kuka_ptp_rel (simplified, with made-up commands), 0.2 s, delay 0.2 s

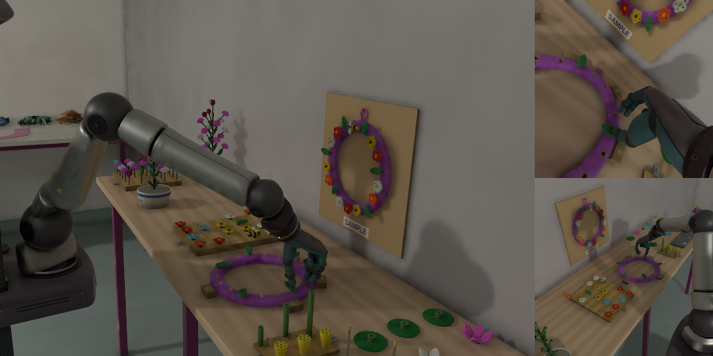R joints 60 38 16 77 26 44 -65, 518 -389 49, 0 0 -100, 100 1 0, 29, tips 16 24 124, 24 69 125, 7 69 126, -10 40 66, -21 39 59. Torso joints 467. Base. Camera -92 -1206 557, 51 82 -26, 85 -52 3

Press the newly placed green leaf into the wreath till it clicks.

GRIP(28.5)
